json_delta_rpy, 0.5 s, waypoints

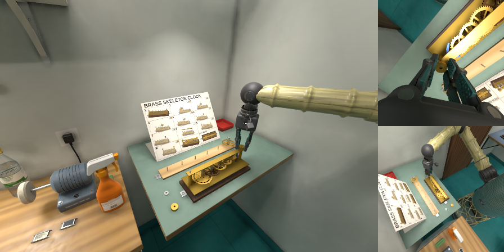R 611 -405 970, 0 0 -100, 70 72 0, 23. Base. Camera 139 -25 1350, 86 -24 -46, -27 -96 0

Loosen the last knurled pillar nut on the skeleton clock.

{"arm": {"position": {"x": 0.2, "y": -0.6, "z": -0.5}, "rotation": {"roll": 0.0, "pitch": 0.0, "yaw": 42.5}, "grip": 0.30}, "base": {"forward": 0.1, "left": 0.0, "turn_left": 0.0}}
